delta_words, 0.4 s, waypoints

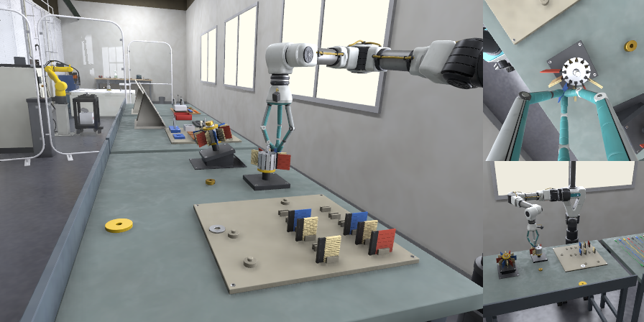R 126 230 1055, 2 100 -3, -74 3 68, 0, tips 0 -6 199, 4 4 198, -4 4 199. Base. Camera 1179, 1 25 97, 100 -4 0

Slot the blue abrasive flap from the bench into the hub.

R left 1 down 2 tipaway 0t500501500i500500501m500500501 B500500500
